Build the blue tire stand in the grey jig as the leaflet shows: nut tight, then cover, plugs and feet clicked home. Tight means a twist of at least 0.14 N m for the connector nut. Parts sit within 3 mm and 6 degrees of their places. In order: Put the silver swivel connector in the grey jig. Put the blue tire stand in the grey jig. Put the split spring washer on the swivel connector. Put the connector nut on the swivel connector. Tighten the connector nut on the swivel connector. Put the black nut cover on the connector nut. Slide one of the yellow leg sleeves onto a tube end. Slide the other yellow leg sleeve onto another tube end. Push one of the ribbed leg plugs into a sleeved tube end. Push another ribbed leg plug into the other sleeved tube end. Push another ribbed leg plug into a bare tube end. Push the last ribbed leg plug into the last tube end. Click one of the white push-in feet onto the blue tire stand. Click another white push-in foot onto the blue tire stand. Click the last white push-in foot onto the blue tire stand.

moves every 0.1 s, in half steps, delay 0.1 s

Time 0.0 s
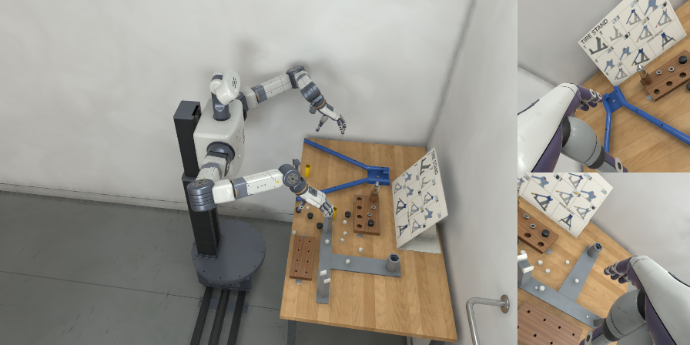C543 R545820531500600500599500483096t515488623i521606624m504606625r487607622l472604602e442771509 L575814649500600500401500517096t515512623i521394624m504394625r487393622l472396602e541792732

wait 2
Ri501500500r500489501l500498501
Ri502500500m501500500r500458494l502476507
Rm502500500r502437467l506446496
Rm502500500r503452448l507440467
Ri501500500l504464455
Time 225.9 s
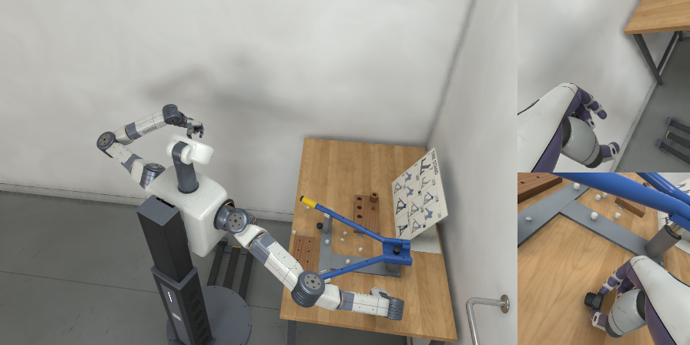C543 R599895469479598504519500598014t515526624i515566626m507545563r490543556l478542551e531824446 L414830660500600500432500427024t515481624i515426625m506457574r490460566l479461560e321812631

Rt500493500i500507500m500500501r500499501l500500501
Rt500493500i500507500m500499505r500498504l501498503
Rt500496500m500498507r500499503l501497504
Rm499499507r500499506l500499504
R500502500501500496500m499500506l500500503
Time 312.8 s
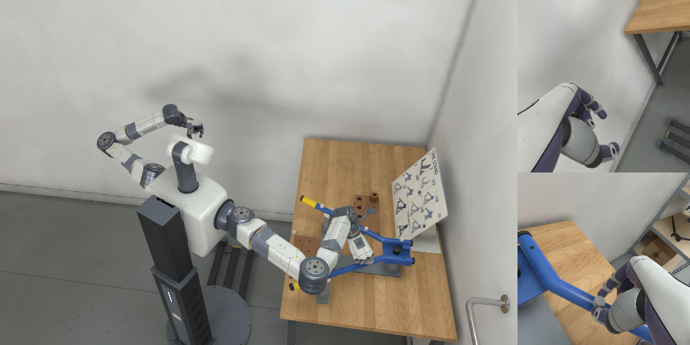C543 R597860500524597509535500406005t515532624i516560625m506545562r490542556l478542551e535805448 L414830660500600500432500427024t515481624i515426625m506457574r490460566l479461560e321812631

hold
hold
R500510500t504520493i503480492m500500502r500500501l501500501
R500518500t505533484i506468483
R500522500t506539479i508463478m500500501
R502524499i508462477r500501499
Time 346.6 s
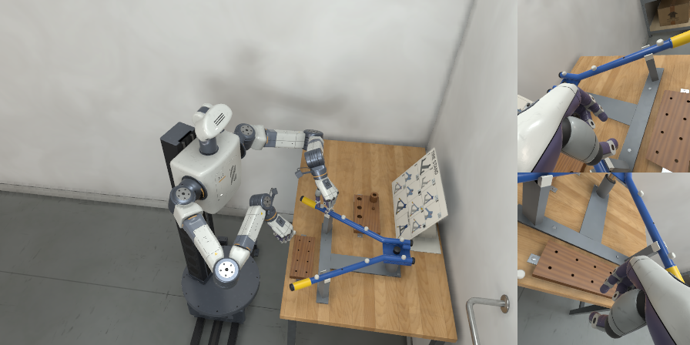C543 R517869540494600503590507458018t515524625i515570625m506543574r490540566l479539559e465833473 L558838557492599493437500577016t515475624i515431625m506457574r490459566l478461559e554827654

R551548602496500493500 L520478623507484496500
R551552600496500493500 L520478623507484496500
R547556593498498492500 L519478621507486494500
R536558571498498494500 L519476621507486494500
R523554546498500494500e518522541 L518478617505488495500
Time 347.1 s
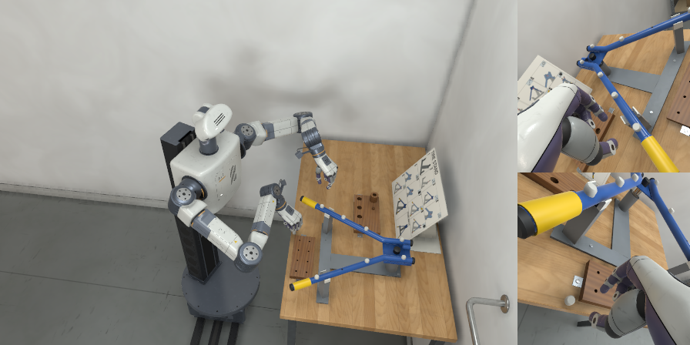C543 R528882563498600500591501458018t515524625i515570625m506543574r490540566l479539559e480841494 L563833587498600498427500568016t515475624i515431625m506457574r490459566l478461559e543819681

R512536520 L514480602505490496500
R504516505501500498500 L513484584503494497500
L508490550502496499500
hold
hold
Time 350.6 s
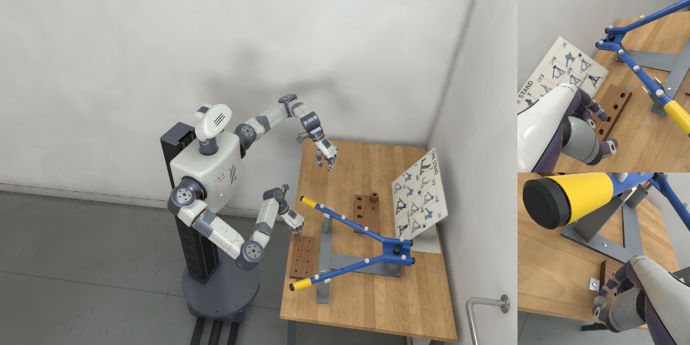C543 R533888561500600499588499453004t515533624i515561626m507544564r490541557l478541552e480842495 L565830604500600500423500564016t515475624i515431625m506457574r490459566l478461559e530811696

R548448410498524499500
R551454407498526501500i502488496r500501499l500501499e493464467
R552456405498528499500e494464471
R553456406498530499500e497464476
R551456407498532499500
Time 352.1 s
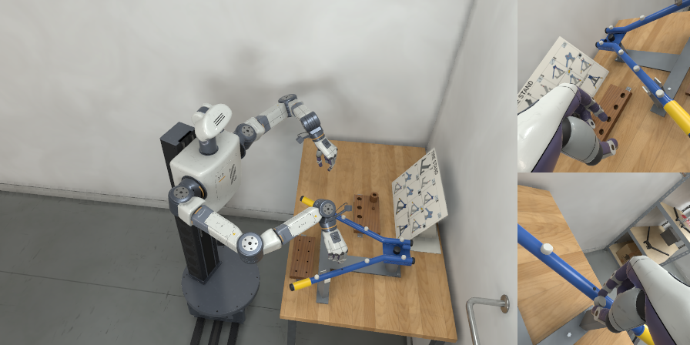C543 R569854495500600493538494408005t515533624i516561625m507545563r490542556l478542551e483817487 L565830604500600500423500564016t515475624i515431625m506457574r490459566l478461559e530811696

R515516473498506499500
R507512488 L500500500
hold
R500500500
hold
R501502502
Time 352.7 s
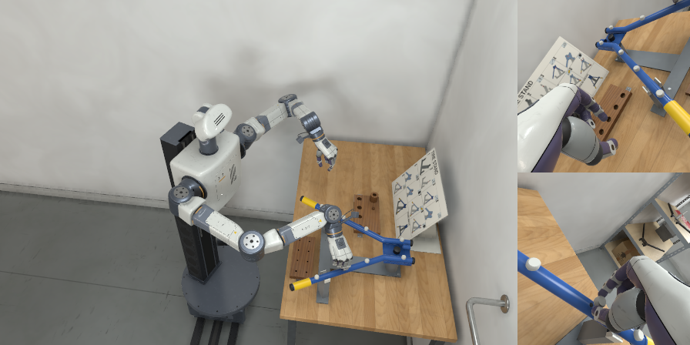C543 R571856491501600492535493407005t515533624i516561625m507545563r490542556l478542551e484818488 L565830604500600500423500564016t515475624i515431625m506457574r490459566l478461559e530811696

R502510501
R502520501498500501500
R502522501
R500520500
R500512500
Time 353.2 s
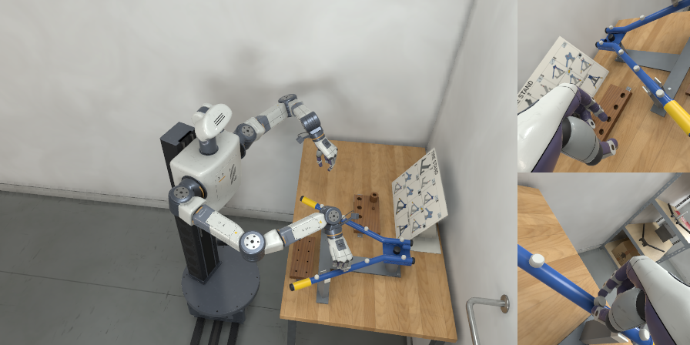C543 R572859491501600492535492407005t515533624i516561625m507545563r490542556l478542551e484820489 L565830604500600500423500564016t515475624i515431625m506457574r490459566l478461559e530811696

hold
hold
hold
R500510500t503521492i504479491m500500501r500500501l501499501
R500518500t505534484i507467483
R500522500t507540479i508462477l500500501
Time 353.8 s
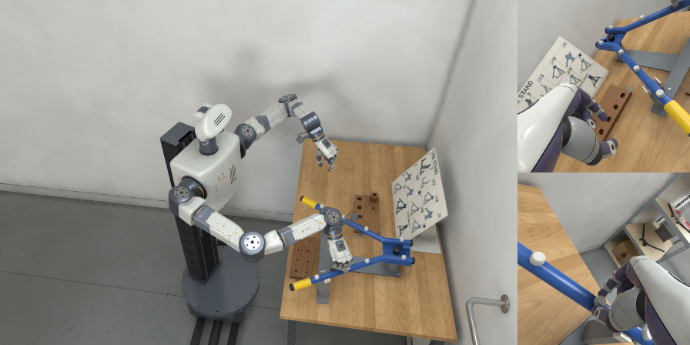C543 R572860491501600491535492407004t515534624i517560625m507545564r490542556l478541551e484821489 L565830604500600500423500564016t515475624i515431625m506457574r490459566l478461559e530811696

R500524500i508462477m500500499l500501500
R500524500r500501499
R500522500
R502514499
R501504498
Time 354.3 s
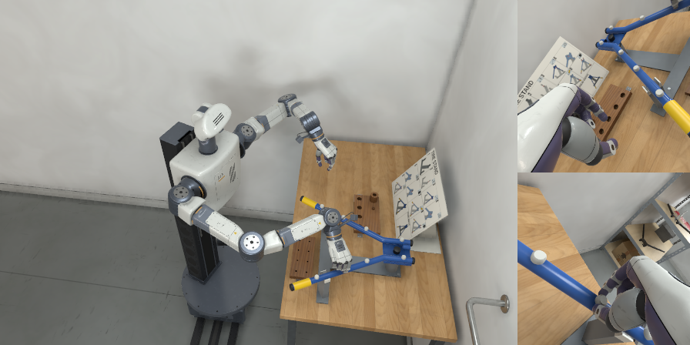C543 R572861492502600491535491407003t515536623i515561625m507545563r490543556l478542551e484821489 L565829605500600500423500564016t515475624i515431625m506457574r490459566l478461559e530811696

R501498498
R500492500
R500492500
hold
hold
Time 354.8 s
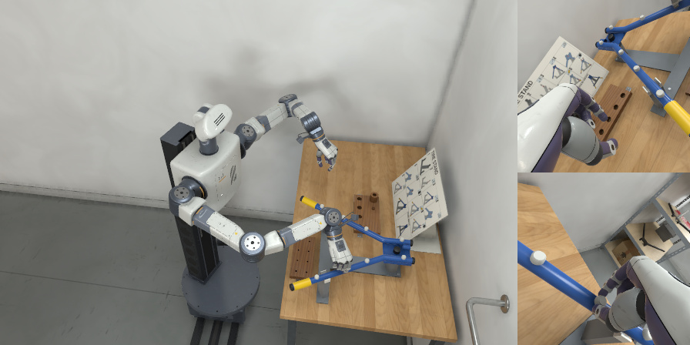C543 R572860491500600492535492407003t515535624i516561625m507545563r490543556l478542551e484821489 L565830604500600500423500564016t515475624i515431625m506457574r490459566l478461559e530811696

R500496500t505530486i506469485
R500500500t502511497i502489497
R500502500t500499500i500501500
R500500500t500497500i499503500
Rt500496500i499505500
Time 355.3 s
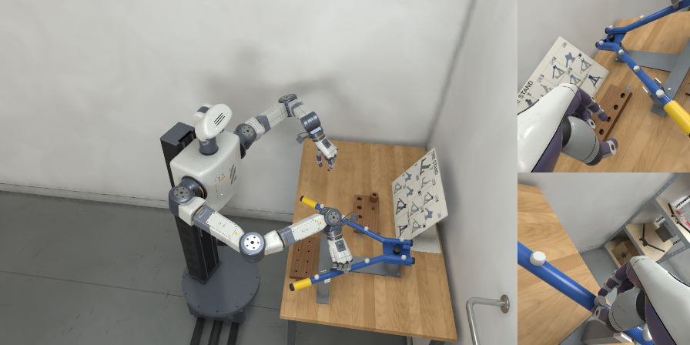C543 R572860491501600492535492407007t514532624i515563625m507545563r490543556l478542551e484821489 L565830604500600500423500564016t515475624i515431625m506457574r490459566l478461559e530811696

Rt501491500i500508500m500499505r500498503l500498503
Rt501493500i500505500m500499504r500499503l500499503
Ri500502500m500499507r500498506l501498505
Rt500499500i500499500m500500506r500500504l500500503
R500490500m499500506r500500504l500500503
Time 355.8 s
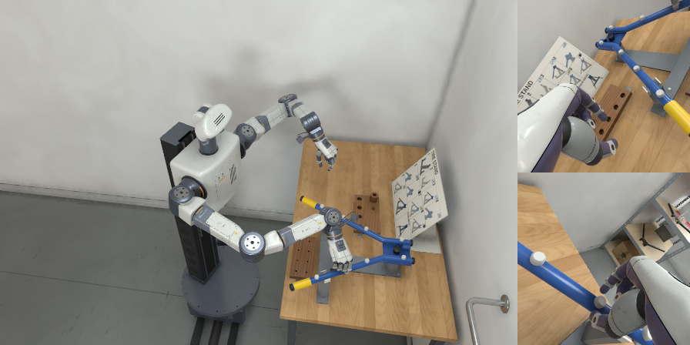C543 R572860491501600492535492407017t515524624i515569625m507543571r490541562l478540556e484821489 L565830604500600500423500564016t515475624i515431625m506457574r490459566l478461559e530811696

R501470502m500500502r500500502l500500502e501478498
R496448499m500500502r500500502
R487436497
R470434496497504503500t500497500i500503500r500499501l501500501
R448438498494510508500r500499501e488460478
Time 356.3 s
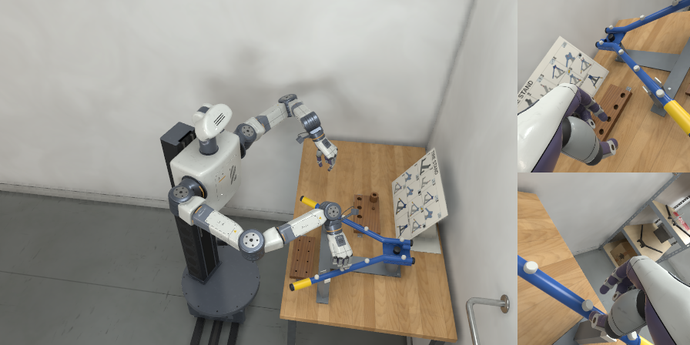C543 R569849491500600491535491407018t515524624i515570625m507543574r490541565l478540559e484815487 L565830604500600500423500564016t515475624i515431625m506457574r490459566l478461559e530811696

R434438510491516511500t500495500i500506500r500499501l500499501e490436480
R433436529489518513500l500499501e496412495
R442434539492512510500t500493500i500507500e499408502
R451436534e486414495
R460446507502496499500e469426477
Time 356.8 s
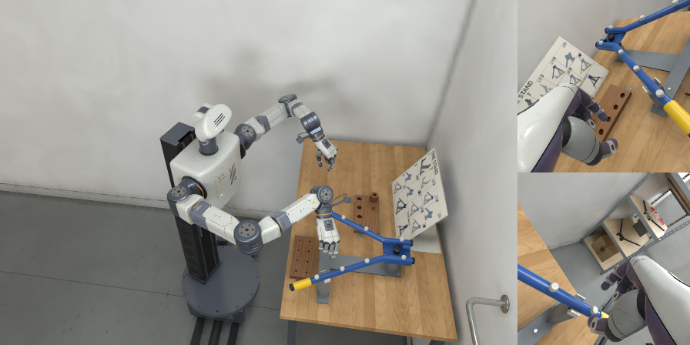C543 R554833497492598485526487404031t515516624i515578625m506543574r490540566l479539560e481796484 L565830604500600500423500564016t515475624i515431625m506457574r490459566l478461559e530811696

R467460470507490494500e446436457
R474474445510486491500e434446448
R482486436511486489500e432460448
R491494453508488492500e448476462
hold
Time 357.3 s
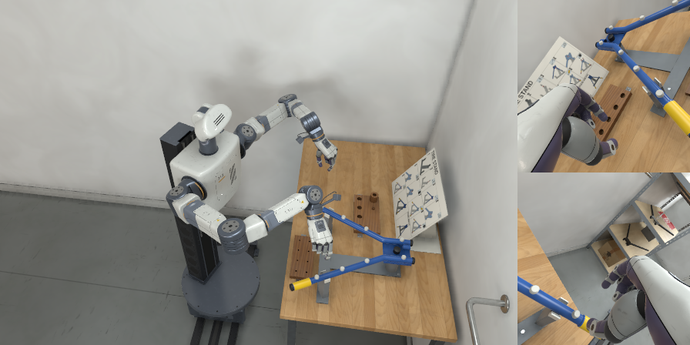C543 R549827486500600490534491407032t515514624i515579625m506543574r490540566l479539560e467785474 L565830604500600500423500564016t515475624i515431625m506457574r490459566l478461559e530811696

R501498496502498499500
hold
hold
hold
hold
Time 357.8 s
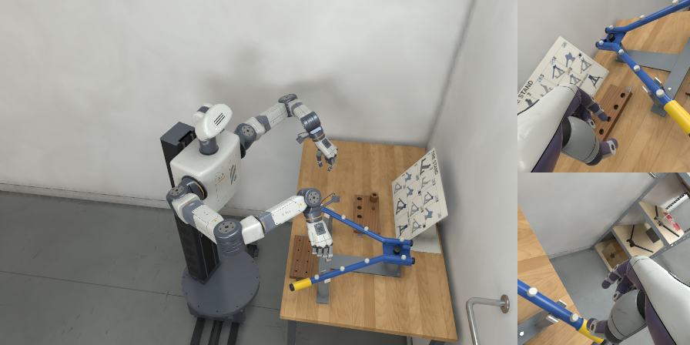C543 R549827486501600491535492407032t515514624i515579625m506543574r490540566l479539560e467784473 L565830604500600500423500564016t515475624i515431625m506457574r490459566l478461559e530811696

hold
hold
hold
hold
hold
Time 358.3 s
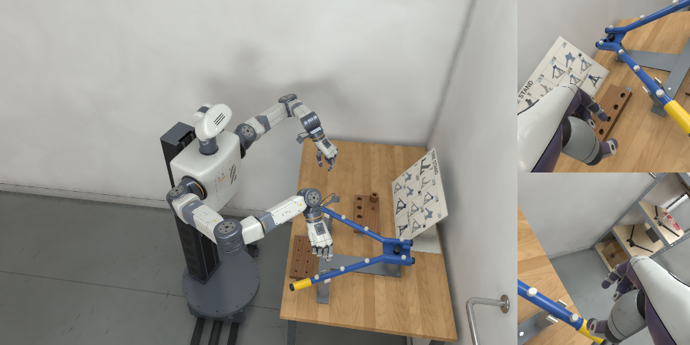C543 R549827486501600491535492407032t515514624i515579625m506543574r490540566l479539560e467784473 L565830604500600500423500564016t515475624i515431625m506457574r490459566l478461559e530811696

hold
hold
hold
hold
hold
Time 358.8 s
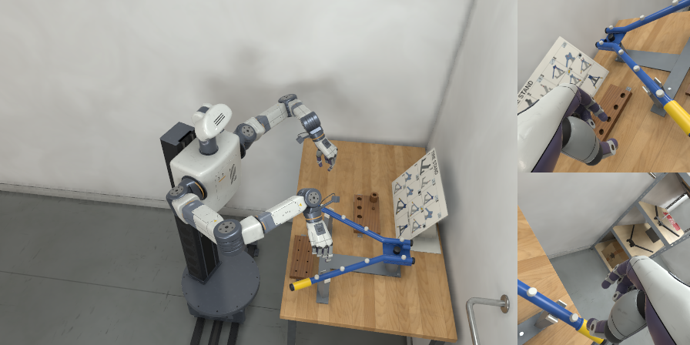C543 R549827486501600491535492407032t515514624i515579625m506543574r490540566l479539560e467784473 L565830604500600500423500564016t515475624i515431625m506457574r490459566l478461559e530811696

done
